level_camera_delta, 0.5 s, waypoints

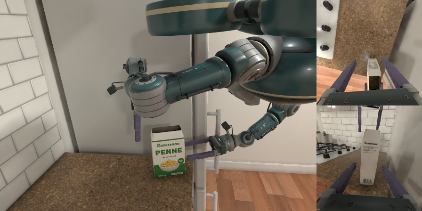R 82 467 687, -99 9 -11, -11 0 99, 80. L -100 350 651, -10 99 -2, -16 0 99, 80. Camera 555, -3 37 93, 100 7 0

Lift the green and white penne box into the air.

R444507494500500500495 L500500500
